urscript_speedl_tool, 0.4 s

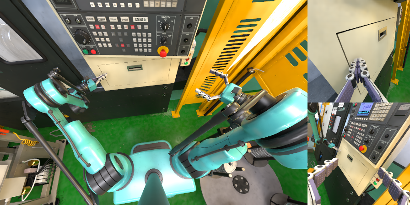R 245 489 373, -76 7 64, 62 -22 75, 116. L -369 732 601, 59 21 78, 79 0 -61, 0. Camera 1713, 0 89 45, 100 0 0

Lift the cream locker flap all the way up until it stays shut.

speedl(in_tool([-0.001, 0.002, 0.001, 0.00, 0.00, 0.00]), a=5) # right
rq_move(0) # right
speedl(in_tool([-0.001, 0.053, -0.107, -0.01, 0.00, 0.00]), a=5) # left
rq_move(167) # left
